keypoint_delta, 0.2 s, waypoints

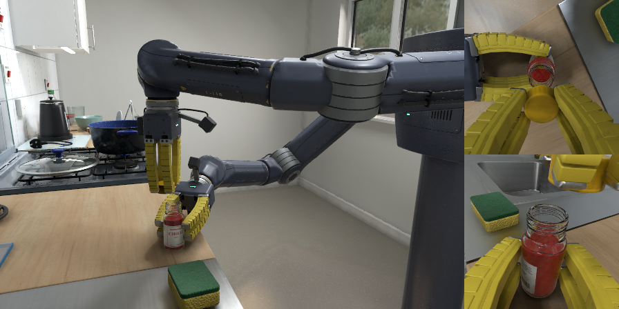R -122 314 661, -24 25 -94, -97 0 25, 39. L -137 218 666, 0 100 0, -8 0 -100, 27. Camera 1255, 0 22 98, 100 -1 0

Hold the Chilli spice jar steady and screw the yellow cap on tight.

R500502500491500502510500497 L500501500502499524498499474
